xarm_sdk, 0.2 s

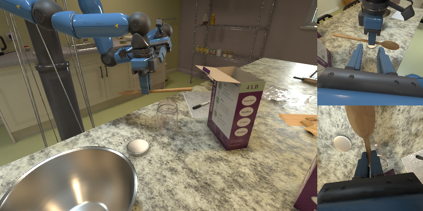R 535 276 173, 8 3 -100, -64 77 -2, 10. L 448 366 258, 67 -63 -38, -73 -65 -21, 36. Camera 1094 -1 438, -76 45 -47, 51 86 -1
right.set_servo_cartesian([534.9, 276.1, 172.6, -178.7, 4.6, -140.4])
right.set_gripper_position(87)
left.set_servo_cartesian([448.2, 366.3, 258.0, -151.6, -64.1, -74.1])
left.set_gripper_position(321)

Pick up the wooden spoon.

right.set_servo_cartesian([531.9, 287.1, 187.2, -175.1, 4.2, -119.6])
right.set_gripper_position(0)
left.set_servo_cartesian([448.1, 366.3, 258.1, -151.5, -64.2, -74.2])
